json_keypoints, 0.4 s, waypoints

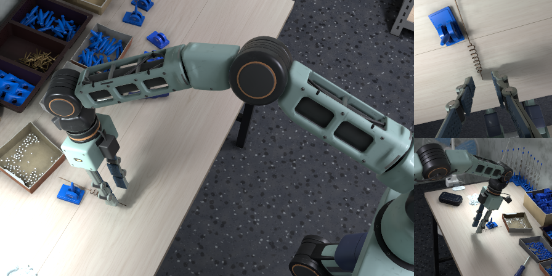R 593 99 51, -32 -1 -95, 5 -100 0, 34. Camera 225 703 1295, 17 -54 -83, -90 -43 10
{"arm": {"points": [631.8, 100.3, 164.4, 591.5, 125.8, 51.0, 594.2, 71.5, 50.9]}}

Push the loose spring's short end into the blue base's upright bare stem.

{"arm": {"points": [630.7, 101.7, 135.5, 590.4, 127.3, 22.1, 593.1, 72.9, 21.9]}}
